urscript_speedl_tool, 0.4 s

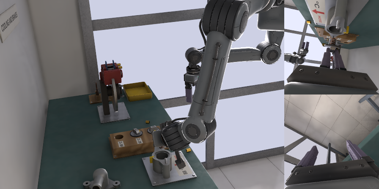R 213 644 1436, 0 100 0, -55 0 -83, 94. L 28 571 941, -18 51 84, -98 0 -21, 13. Base. Camera 715, -3 40 92, 100 7 0

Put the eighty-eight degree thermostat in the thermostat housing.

speedl(in_tool([0.000, 0.000, 0.000, 0.00, 0.00, 0.00]), a=5) # right
rq_move(0) # right
speedl(in_tool([0.010, 0.001, 0.004, 0.00, 0.00, 0.00]), a=5) # left
rq_move(232) # left
set_base([0.000, 0.000, 0.000])
